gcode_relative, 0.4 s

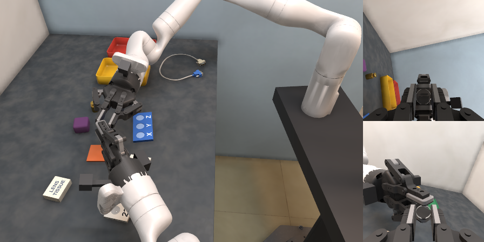R 725 -76 191, 26 97 0, 93 -25 26, 19. L 728 -30 188, 48 -86 19, -25 7 97, 19. Camera 580 444 687, -4 -71 -71, -100 6 -1

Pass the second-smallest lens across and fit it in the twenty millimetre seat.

T1 G91 G1 X-0.6 Y-0.4 Z-0.3 A0.0 B0.0 C0.0 S14.4
T2 G91 G1 X0.4 Y0.8 Z0.4 A0.0 B0.0 C0.0 S34.0
